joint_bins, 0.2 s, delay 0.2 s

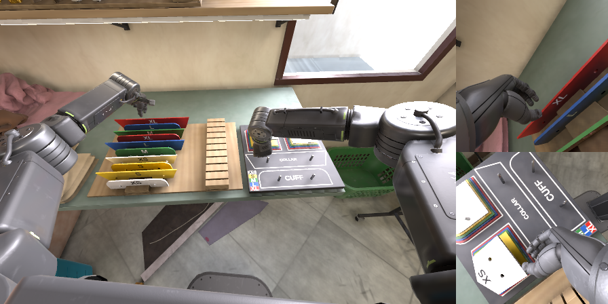R joints 89 21 -111 87 70 -69 -127, 592 -87 70, 77 11 -62, -56 -36 -75, 18, tips 12 24 104, 18 55 105, 3 55 105, -11 55 103, -23 57 92. L joints 73 41 -75 53 -130 55 -157, 697 409 105, -4 26 -97, -99 -13 0, 14, tips 13 -26 105, 20 -53 106, 5 -52 105, -9 -34 56, -18 -33 50. Torso joints 718. Base. Head 4 51. Camera 131 7 583, 62 5 -78, 8 -100 0

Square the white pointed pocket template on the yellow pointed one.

125 122 130 112 131 131 118 55 128 128 128 128 128 128 128 128 128 128 128 128 128 128 128 128 128 128 128 128 128 128 46 128 128 128 128 128 128 128 128 128 128 128 128 128 128 128 128 128 128 128 128 128
